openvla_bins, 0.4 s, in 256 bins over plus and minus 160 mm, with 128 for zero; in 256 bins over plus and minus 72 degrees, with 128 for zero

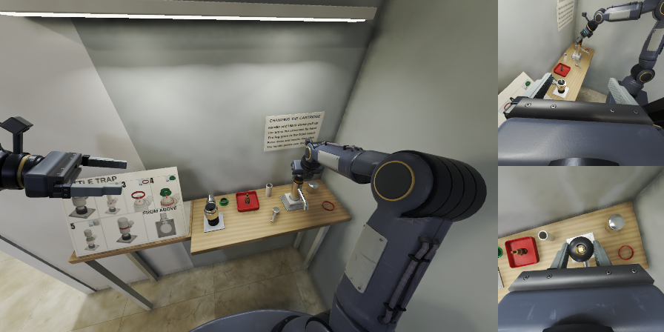R 230 42 753, -1 40 92, 100 -3 2, 45. L -307 23 389, 82 10 57, 48 44 -76, 110. Base. Camera 684, 0 -79 -62

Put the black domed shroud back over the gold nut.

128 130 130 128 128 128 81 128 128 128 128 128 128 255 128 128 128
